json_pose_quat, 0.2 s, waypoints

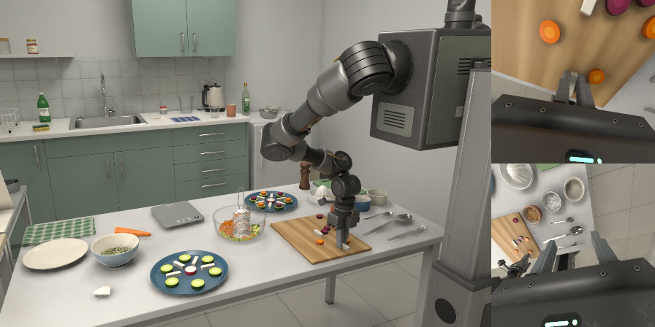R 500 -259 372, 0 0 -100, -3 -100 0, 60. L 285 118 26, 0 0 -100, 20 -98 0, 12. Base. Camera -655 866 665, 88 -37 -29, -39 -92 -1
{"right": {"position": [0.500, -0.259, 0.372], "rotation": [0.000, 1.000, -0.015, 0.000], "gripper": 0.060}, "left": {"position": [0.285, 0.118, 0.026], "rotation": [0.000, 0.995, 0.101, 0.001], "gripper": 0.012}, "base": [0.000, 0.000, 0.000]}

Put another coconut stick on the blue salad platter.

{"right": {"position": [0.500, -0.260, 0.372], "rotation": [-0.004, 1.000, -0.013, 0.001]}, "left": {"position": [0.286, 0.118, 0.026], "rotation": [-0.002, 0.996, 0.094, 0.001], "gripper": 0.009}}
